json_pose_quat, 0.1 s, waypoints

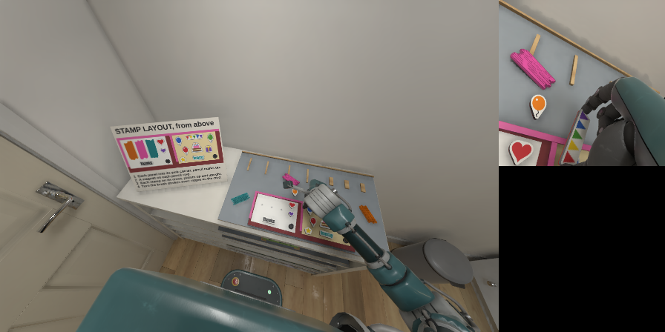R 460 -142 81, 1 0 -100, 97 -25 1, 45, tips 15 7 125, 15 87 126, 6 45 62, -10 43 55, -22 42 51. Base. Head 14 54. Camera 123 14 697, 57 14 -81, 24 -97 0
{"arm": {"position": [0.460, -0.142, 0.081], "rotation": [0.000, 0.791, 0.612, 0.004], "gripper": 0.045, "thumb": [0.015, 0.007, 0.125], "index": [0.015, 0.087, 0.126], "middle": [0.006, 0.045, 0.062], "ring": [-0.010, 0.043, 0.055], "little": [-0.022, 0.042, 0.051]}, "base": [0.000, 0.000, 0.000], "head": [0.245, 0.942]}

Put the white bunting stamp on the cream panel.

{"arm": {"position": [0.453, -0.183, 0.078], "rotation": [0.002, 0.935, 0.356, -0.001], "gripper": 0.031, "thumb": [0.015, 0.014, 0.125], "index": [0.015, 0.080, 0.126], "middle": [0.006, 0.045, 0.063], "ring": [-0.010, 0.043, 0.056], "little": [-0.021, 0.041, 0.052]}, "base": [0.000, -0.001, -0.001], "head": [0.257, 0.939]}
